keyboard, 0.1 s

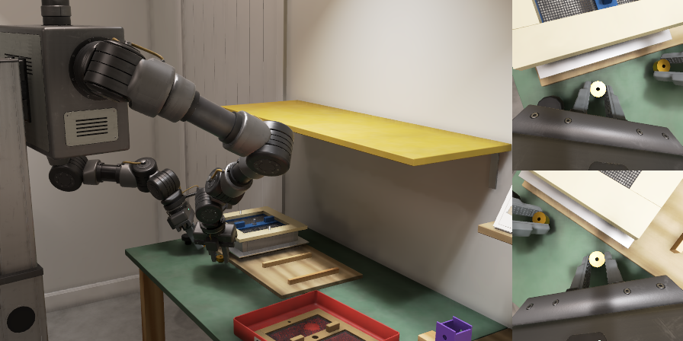R -102 668 1672, 11 88 46, 97 0 -23, 25. L -171 667 1786, 48 88 0, 1 0 -100, 25. Base. Camera 1456, 0 24 97, 100 0 0

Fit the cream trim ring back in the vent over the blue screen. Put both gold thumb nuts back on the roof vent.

R> d1 r13 w1 e1 x24 L> r14 w1 q1 x24
